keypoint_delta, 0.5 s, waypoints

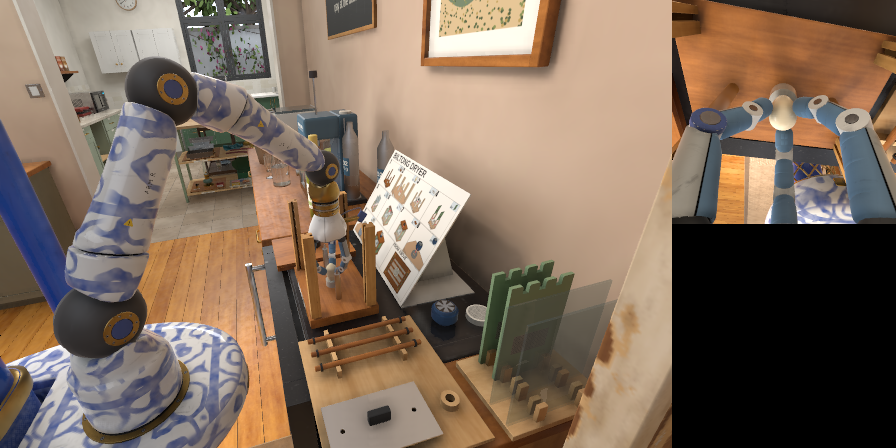R -41 460 708, 1 100 1, -10 1 -99, 23, tips 0 -20 147, 17 8 147, -17 10 147. Base. Camera 539, -3 44 90, 100 6 0

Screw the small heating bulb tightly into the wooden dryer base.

R500498500469501498529500500t500496500i502502499m498501499 B500500500
